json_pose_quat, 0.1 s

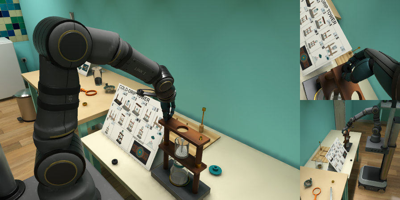R 477 60 292, -1 -1 -100, 91 41 -1, 21, tips 12 23 104, 18 57 105, 3 56 104. Base. Camera -42 -431 708, 59 68 -44, 75 -66 -1
{"arm": {"position": [0.477, 0.060, 0.292], "rotation": [0.003, -0.544, -0.839, 0.006], "gripper": 0.021, "thumb": [0.012, 0.023, 0.104], "index": [0.018, 0.057, 0.105], "middle": [0.003, 0.056, 0.104]}, "base": [0.000, 0.000, 0.000]}

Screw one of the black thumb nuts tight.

{"arm": {"position": [0.477, 0.061, 0.293], "rotation": [0.000, -0.671, -0.741, 0.004], "gripper": 0.006, "thumb": [0.014, 0.030, 0.103], "index": [0.017, 0.052, 0.104], "middle": [0.003, 0.055, 0.104]}}
